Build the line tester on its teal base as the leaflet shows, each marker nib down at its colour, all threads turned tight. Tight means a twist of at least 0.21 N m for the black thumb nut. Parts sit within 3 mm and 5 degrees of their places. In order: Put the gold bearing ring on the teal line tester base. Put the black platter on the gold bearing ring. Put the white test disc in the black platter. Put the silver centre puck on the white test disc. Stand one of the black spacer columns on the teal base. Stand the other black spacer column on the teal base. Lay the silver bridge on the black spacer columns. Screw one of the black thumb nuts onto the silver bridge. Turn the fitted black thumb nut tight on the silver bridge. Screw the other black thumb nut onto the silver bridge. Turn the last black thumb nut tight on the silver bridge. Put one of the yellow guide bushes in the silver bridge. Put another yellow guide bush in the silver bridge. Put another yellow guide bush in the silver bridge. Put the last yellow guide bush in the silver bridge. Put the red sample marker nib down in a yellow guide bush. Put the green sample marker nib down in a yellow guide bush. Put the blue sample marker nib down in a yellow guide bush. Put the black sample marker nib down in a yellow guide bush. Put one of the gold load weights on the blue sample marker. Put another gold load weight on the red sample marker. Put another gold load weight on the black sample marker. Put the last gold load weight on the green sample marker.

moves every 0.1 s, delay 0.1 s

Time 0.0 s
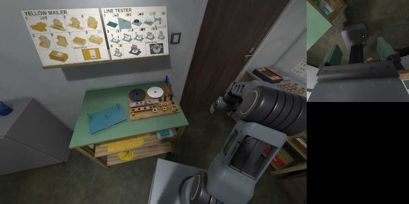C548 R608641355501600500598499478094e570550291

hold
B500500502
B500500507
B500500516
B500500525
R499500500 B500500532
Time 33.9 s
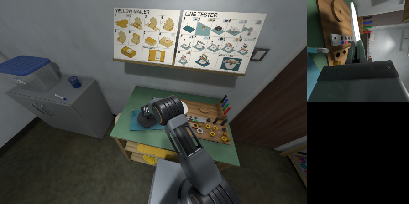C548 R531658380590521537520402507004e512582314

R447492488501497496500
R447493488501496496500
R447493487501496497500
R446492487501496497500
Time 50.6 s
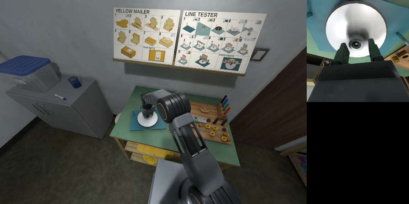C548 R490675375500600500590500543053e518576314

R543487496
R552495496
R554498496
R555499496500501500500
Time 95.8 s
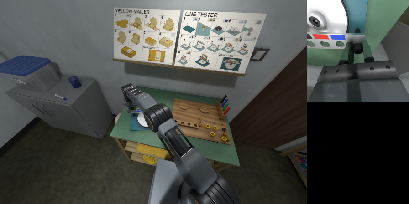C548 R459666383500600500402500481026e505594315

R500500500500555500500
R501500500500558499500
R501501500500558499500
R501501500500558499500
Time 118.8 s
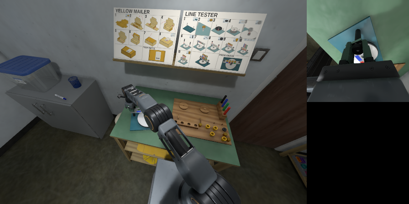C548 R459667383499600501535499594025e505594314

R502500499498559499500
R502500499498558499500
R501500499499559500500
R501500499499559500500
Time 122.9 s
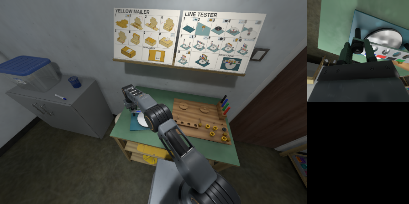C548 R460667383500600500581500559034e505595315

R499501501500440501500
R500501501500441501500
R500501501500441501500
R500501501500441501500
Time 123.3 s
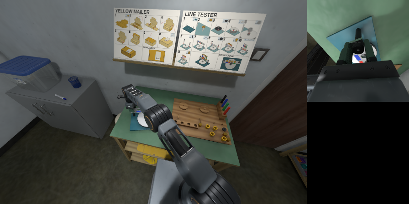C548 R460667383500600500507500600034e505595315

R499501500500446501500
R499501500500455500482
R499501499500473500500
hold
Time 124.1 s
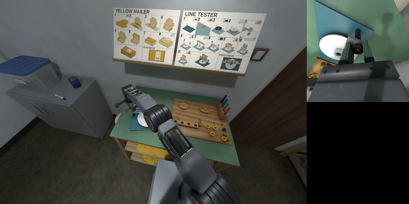C548 R459667383500600500437500578026e505595315

hold
R500501499500518500500
R500501499500536500500
R500501499500549500500
R500501499500556500500
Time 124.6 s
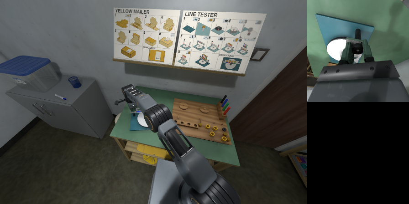C548 R459667383500600500465500594026e505595315

R500501499500559500500
R500501499499558499500
R500501499499559499500
R500502499499559500500
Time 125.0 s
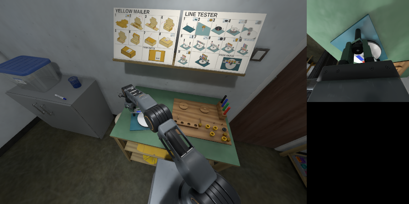C548 R459667383500600500545500589026e505595315

R500502500500559500500
R500502500500559500500
R501502500499559500500
R501502499499558499500
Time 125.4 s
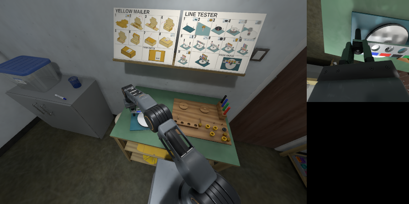C548 R459667383500600501597500526026e505595315

R501502499499553499500
R501502499499547499500
R501502499499541499500
R501502499499535499500
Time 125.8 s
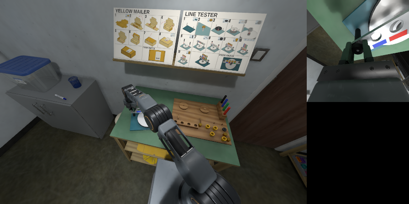C548 R459667383500600500591500458026e505595315

R501502500500523500500
hold
hold
hold
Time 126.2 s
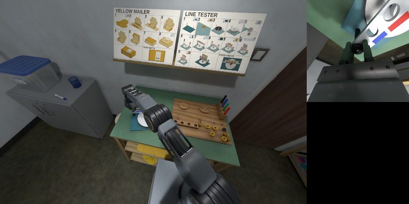C548 R459667383500600500577500436026e505595315

R501501500500515500500
R501501500500529500500
R501501500499536500500
R501501499499534500500
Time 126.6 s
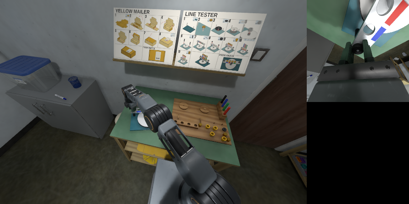C548 R459667383500600501559501419027e505595315

R501501499499523500500
hold
hold
hold
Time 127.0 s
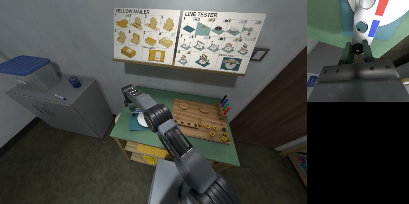C548 R459667383500600501537501407027e505595315

R501501499499515500500
R501501500499529500500
R501501500499536500500
R501501500499534500500
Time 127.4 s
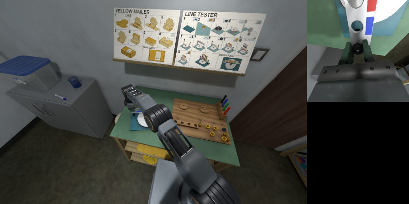C548 R459667383500600501513501401027e505595315

R501501500499522500500
hold
R501502499500502500500
hold
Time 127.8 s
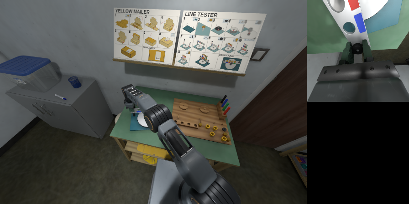C548 R459667383500600500488500401025e505595315

hold
R501501499499514499500
R501501500499528499500
R500501500500535499500
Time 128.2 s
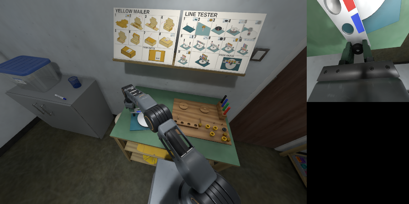C548 R459667383500600500476500403026e505595315

R500501500500535500500
R501501500500523500500
R501501499499510500500
hold
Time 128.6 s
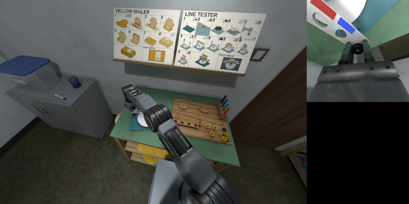C548 R459667383500600500442500418027e505595315

hold
R500501499500501500512
hold
hold
hold
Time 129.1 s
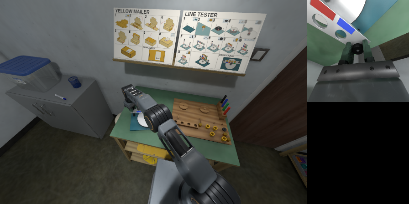C548 R459667383500600500442500419027e505595315

hold
R502501502
hold
hold
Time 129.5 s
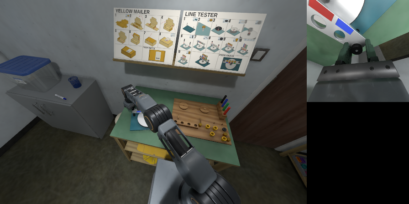C548 R459667383500600500441500419038e505595315

hold
R504497499
R509494496500498500500
R520492489500495500500
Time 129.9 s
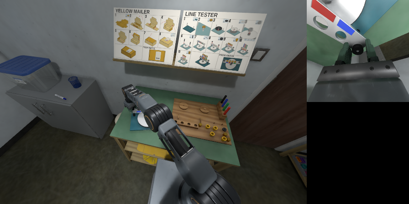C548 R460667382500600500441500419039e505594314

R532493481500492500503
R542497475500489500500
R547501472500488500500
R549504471499487500500
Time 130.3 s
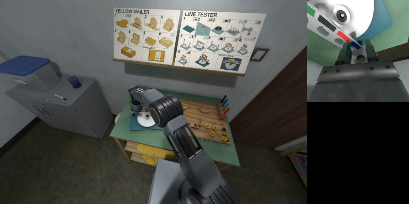C548 R474665374500600501452500412041e511577311

R550504472499487500500
R551504474500488500500
R552504476500488499500
R553504477499487499500
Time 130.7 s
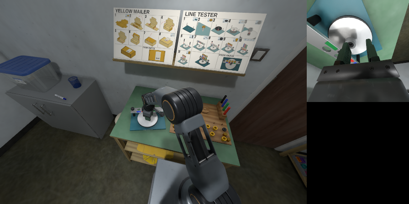C548 R495667363499600501469500405042e521563305

R552505478499487500500
R553505480500487500500
R554504482500487500500
R554504484500487499500
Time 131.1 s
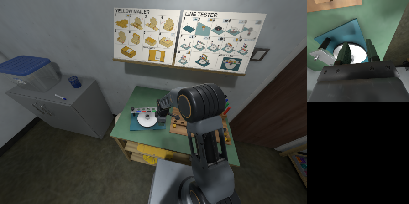C548 R518669354499600500488500401042e532555301

R554504485500487499500
R554504486499487500500
R555504488499487500500
R556505491500487500500
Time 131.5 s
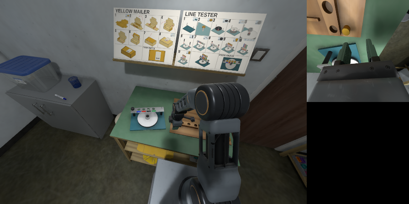C548 R540670347499600500507500400042e542552299

R555504492500487499500
R556504493500487499500
R557504495500486500500
R557505497500486500500
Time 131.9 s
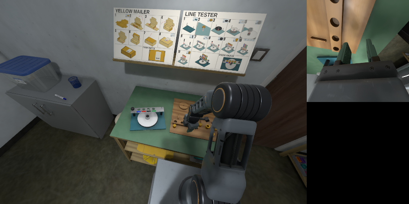C548 R564672344500600500526500403042e554551298

R556505499500487499500
R556504501500487499500
R557504503500487500500
R557505504500487500500
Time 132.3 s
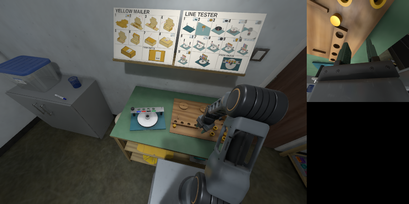C548 R587674343500600500544500410042e566554298

R557505505500487499500
R557504507500487499500
R557504508500488500500
R556504510500488500500
